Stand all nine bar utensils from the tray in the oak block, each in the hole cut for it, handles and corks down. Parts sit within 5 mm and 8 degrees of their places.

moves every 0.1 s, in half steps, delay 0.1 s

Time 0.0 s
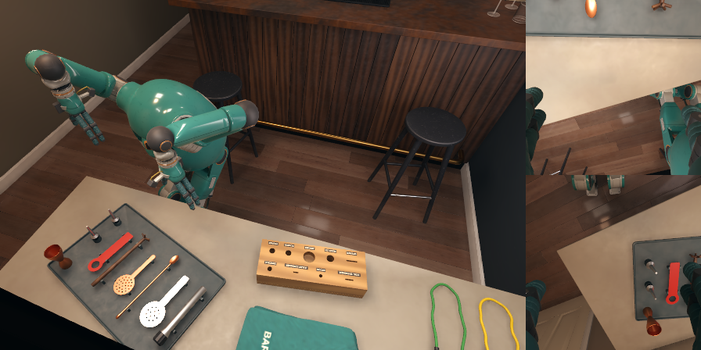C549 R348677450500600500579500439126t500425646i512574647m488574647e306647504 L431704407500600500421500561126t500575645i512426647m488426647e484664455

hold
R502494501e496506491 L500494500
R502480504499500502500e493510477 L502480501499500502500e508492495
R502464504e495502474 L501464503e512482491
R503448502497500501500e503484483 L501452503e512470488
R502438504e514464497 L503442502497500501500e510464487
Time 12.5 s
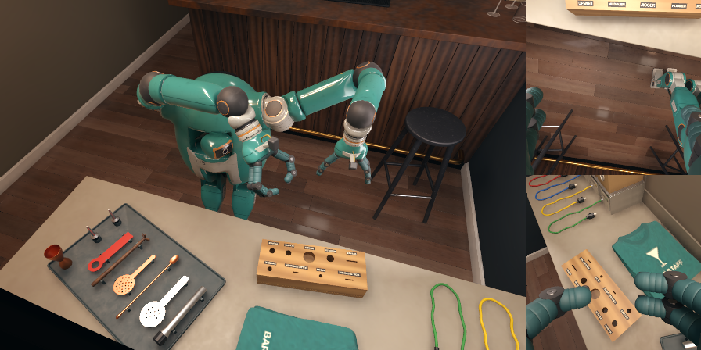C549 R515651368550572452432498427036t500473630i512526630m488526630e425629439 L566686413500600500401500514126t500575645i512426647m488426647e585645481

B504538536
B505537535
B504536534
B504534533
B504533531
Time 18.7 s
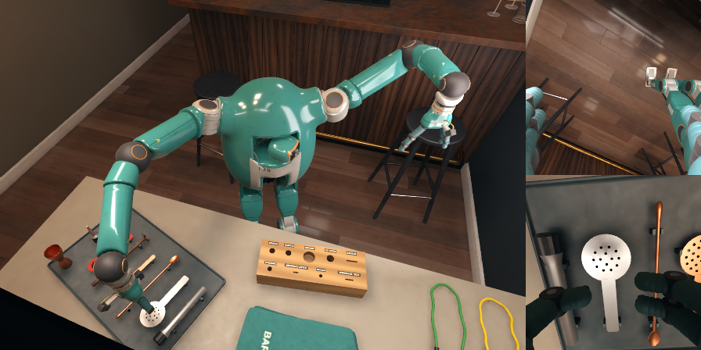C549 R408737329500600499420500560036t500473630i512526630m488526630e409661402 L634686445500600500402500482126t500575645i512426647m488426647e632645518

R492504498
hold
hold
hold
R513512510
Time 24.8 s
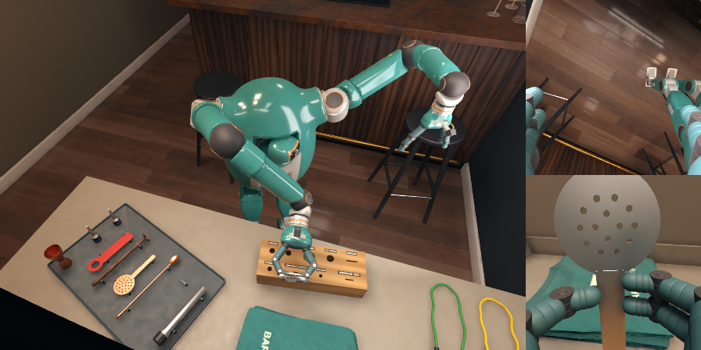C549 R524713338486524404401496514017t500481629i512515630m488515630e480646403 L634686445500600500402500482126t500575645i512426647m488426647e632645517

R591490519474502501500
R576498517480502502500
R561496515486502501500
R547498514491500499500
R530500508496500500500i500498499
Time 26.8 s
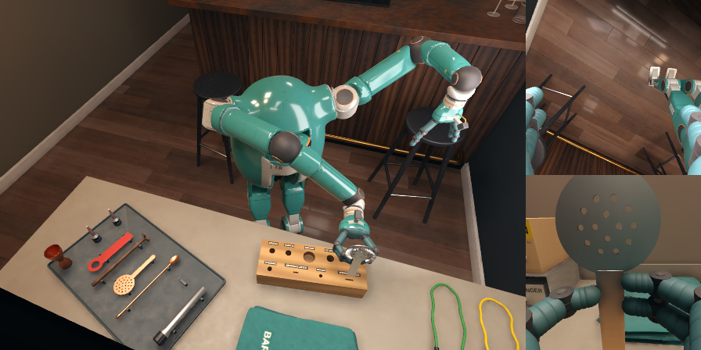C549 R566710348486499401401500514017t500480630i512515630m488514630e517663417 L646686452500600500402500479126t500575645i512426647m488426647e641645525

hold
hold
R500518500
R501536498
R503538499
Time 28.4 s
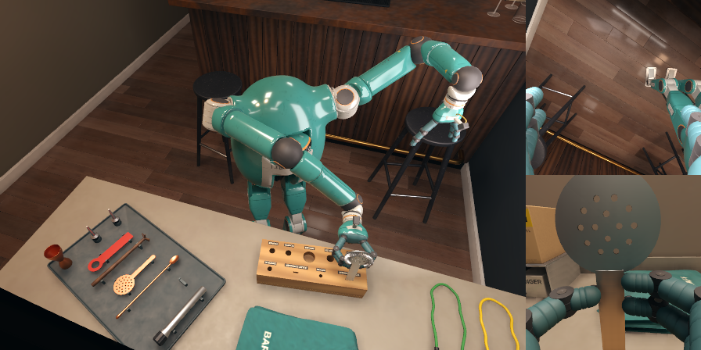C549 R567718349488500401401499512017t500481630i512515630m488515630e518669417 L646686453500600500402500479126t500575645i512426647m488426647e641645525

R501512503500496500500
R500510500
R500508500
R500506500
R500506500
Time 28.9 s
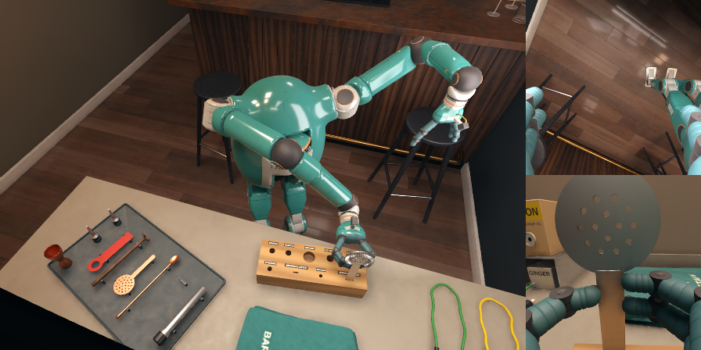C549 R568721350493500400400499507017t500481630i512515630m488515630e518670417 L646686453500600500402500479126t500575645i512426647m488426647e641645525

hold
hold
hold
R500512500
R500526500
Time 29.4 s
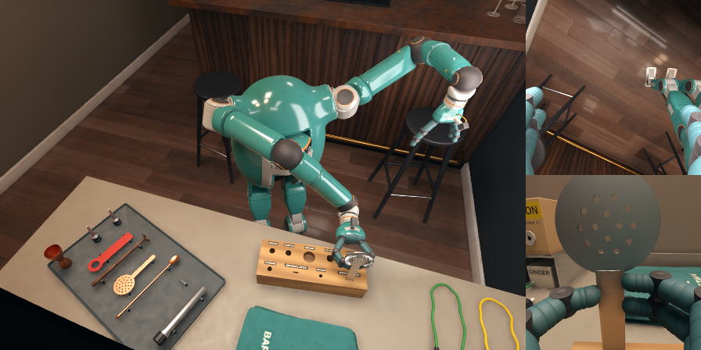C549 R568723350493500400400499507017t500481630i512515630m488515630e518671417 L646686453500600500402500479126t500575645i512426647m488426647e641645525

R500536500
R500540500
R499542502
R497538501
R498528499
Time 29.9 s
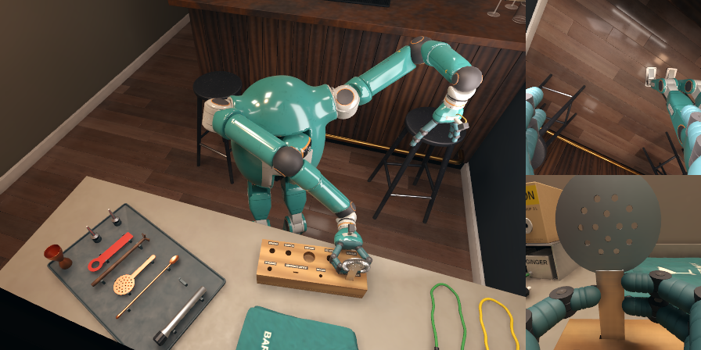C549 R567732350493500400400499507017t500480630i512515630m488515630e519679417 L646686453500600500402500479126t500575645i512426647m488426647e641645525

R500522500
hold
R500504500
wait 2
Ri500499500
Rt500501500m500499500
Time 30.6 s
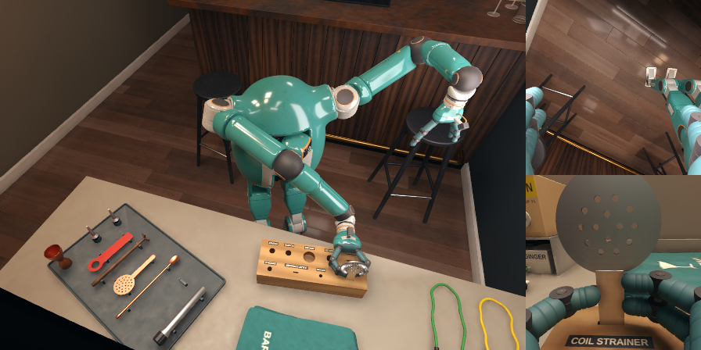C549 R567736350493500400400498507017t500480630i512515630m488515630e519684418 L646686453500600500402500479126t500575645i512426647m488426647e641645525

Rt500499500i500501500m500501500
Rt500497500i500502500m500502500
Rt500496500i500504500m500504500
Rt500495500i500505500m500505500
Ri500507500m500507500
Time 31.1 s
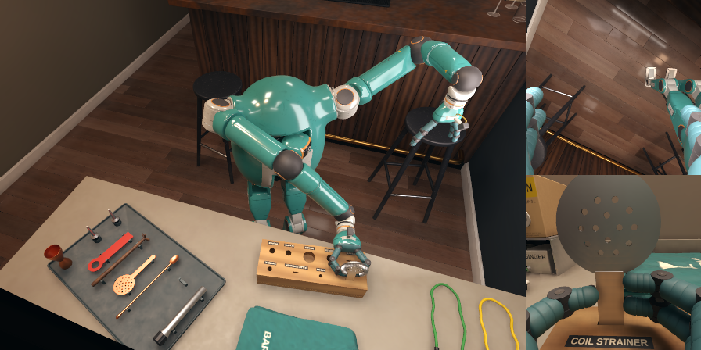C549 R567736350493500400400498507021t500478630i512516630m488516630e519683418 L646686453500600500402500479126t500575645i512426647m488426647e641645525

Rm500506500
hold
hold
hold
hold
hold
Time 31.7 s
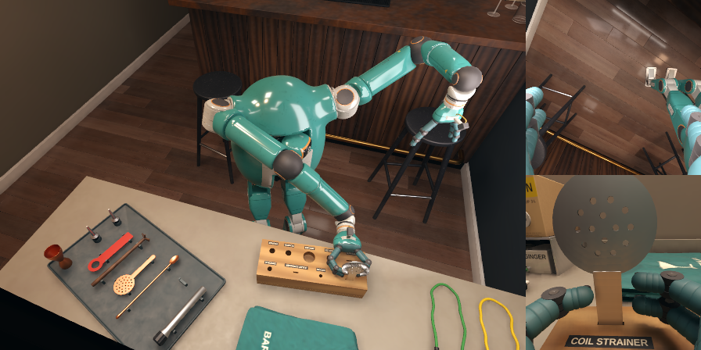C549 R567736350493500400400498507032t500474630i512523630m488524630e519684418 L646686453500600500402500479126t500575645i512426647m488426647e641645525

hold
R498498522t500502499i500499500m500499500
R495496544501500498500
R476488544506502494500t500501500
R448480532509508489500
R416470520514512480500
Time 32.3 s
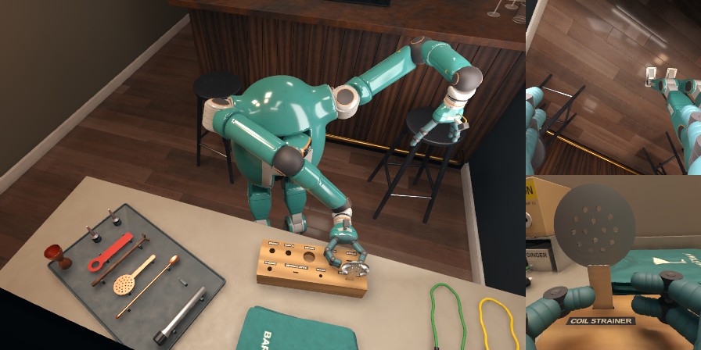C549 R562734358491504400400502509030t500476629i512522630m488523630e518676416 L646686453500600500402500479126t500575645i512426647m488426647e641645525

R393468511518518474500
R379470505520524466500
R375476503519530460500
R379478500518534457500e404450454
R385484502517538456500e414446472
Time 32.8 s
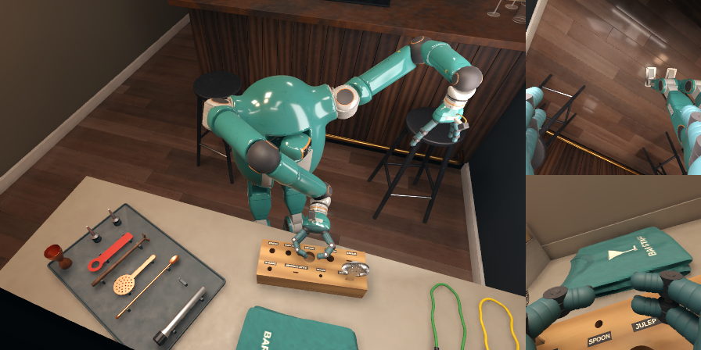C549 R534728360477524406408527529030t500476630i512522630m488523630e500661404 L646686453500600500402500479126t500575645i512426647m488426647e641645525

R394490502512540456500e417456479
R401490502508540456500e413472478
R407496503508540456500e407486477
R412496503505542456500e408490483
R416496504501542459500
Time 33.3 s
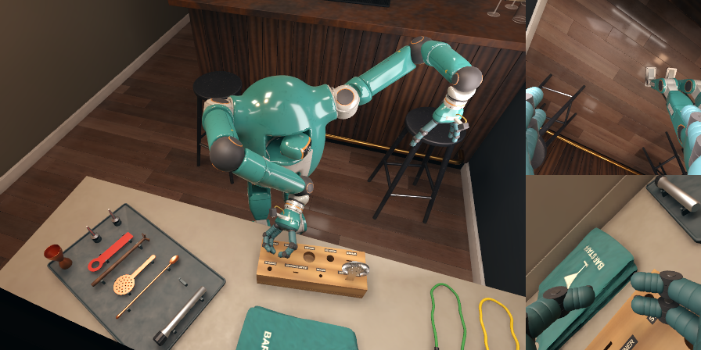C549 R507726361460546420442555560030t500476630i512522630m488523630e476651398 L646686453500600500402500479126t500575645i512426647m488426647e641645525

R418498505498542460500
R420500506497542459500
R421500507497542459500
R424500506496542460500
R424500506496542460500e410498519
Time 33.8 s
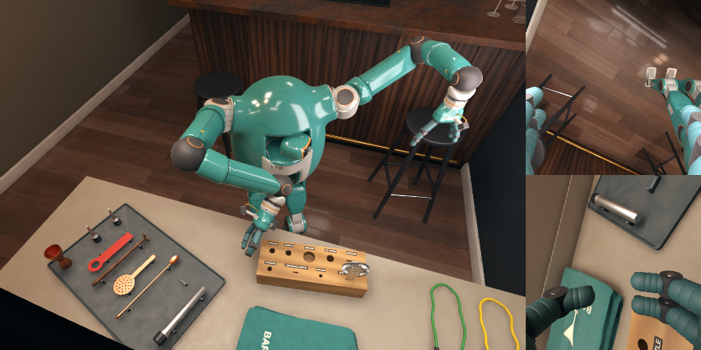C549 R485726363453562437493569572030t500476630i512522630m488523630e451651396 L646686453500600500402500479126t500575645i512426647m488426647e641645525

R426502507495544462500e409498525
R426502507495544462500e410502530
R426502507495544462500e406502537
R426506512495544462500e406510542
R427502510494544464500e405514551
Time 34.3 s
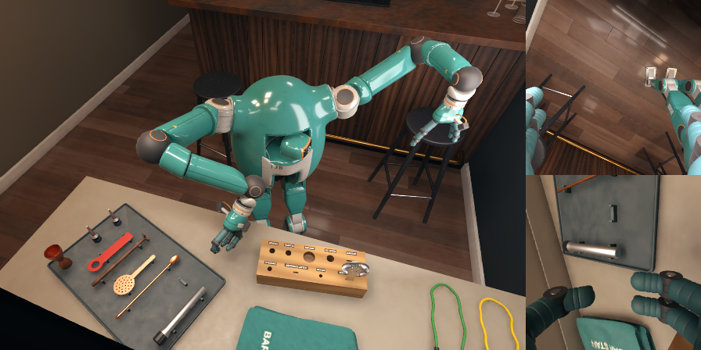C549 R462727366456577453551564558030t500476630i512522630m488523630e421651406 L646686453500600500402500479126t500575645i512426647m488426647e641645525

R426502512495544465500
R424502511495546465500
R423506512498546464500
R422504514498548464500
R421504516499548467500
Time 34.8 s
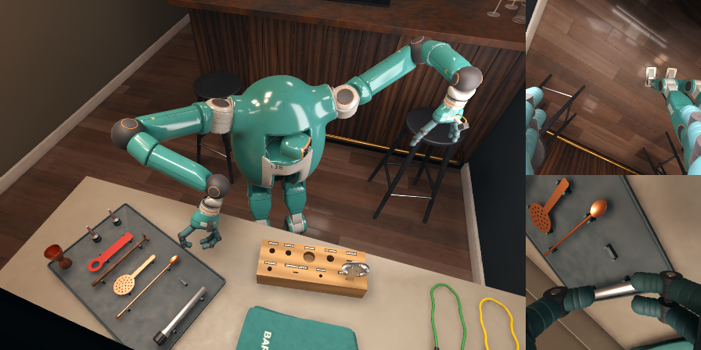C549 R444728370466588466585544529030t500476630i512522630m488523630e403654420 L646686453500600500402500479126t500575645i512426647m488426647e642645525

R418504517501548468500
R414504519502548469500
R411506521504550470500
R408506522505550473500
R402506523506550474500
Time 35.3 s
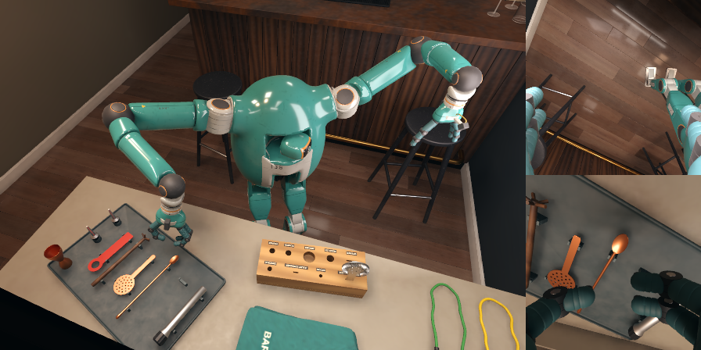C549 R419730376482597481597515481030t500476630i512522630m488523630e386656445 L646686453500600500402500479126t500575645i512426647m488426647e642645525

R400506527508548475500
R404504529510544480500
R411502529509540485500
R424502527507532488500e491508534
R436502525505524491500
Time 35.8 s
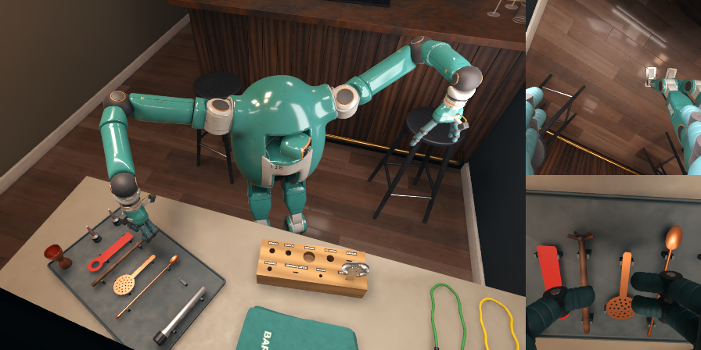C549 R394731384495600493584501446030t500476630i512522630m488523630e382657459 L646686453500600500402500479126t500575645i512426647m488426647e642645525

R455500517503514495500
R467500513503506499500
R483500506
R492498502
R497500501500500500500
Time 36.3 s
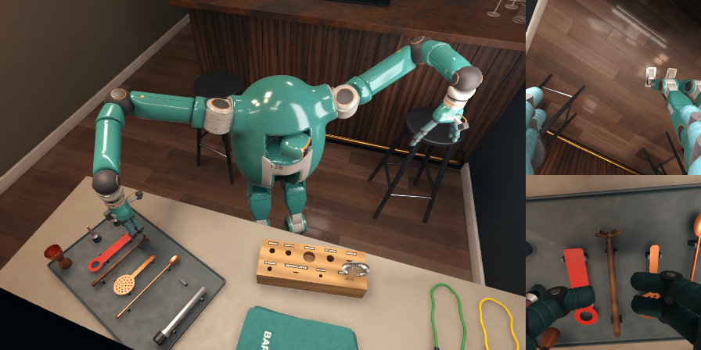C549 R386731387496600495580500440030t500476630i512522630m488523630e381658463 L646686453500600500402500479126t500575645i512426647m488426647e642645525

R500500500
hold
hold
R493512489t500501499i500499500m500499500
R482524475t500504498i500497499m500497499
R471538462t500501500i500499500m500499500
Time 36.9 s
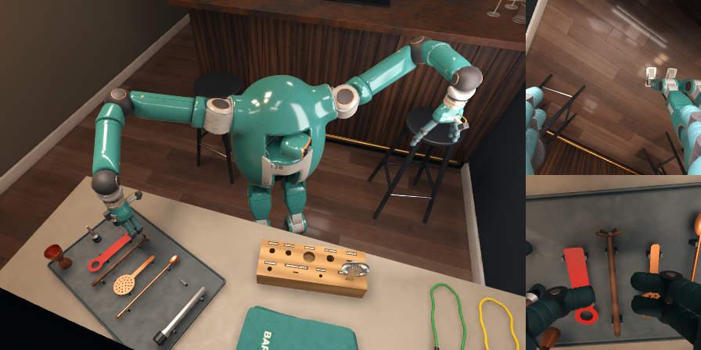C549 R386732386497600495580500440029t500476629i512522630m488523630e382658462 L646686453500600500402500479126t500575645i512426647m488426647e642645525

R467546455500498500500t500504499i500496499m500496499
R463556448t500500501i500499500m500499500
R463562445500498500500t500503499i500497499m500497499
R464562451t500499501i500502501m500501501
R471558459
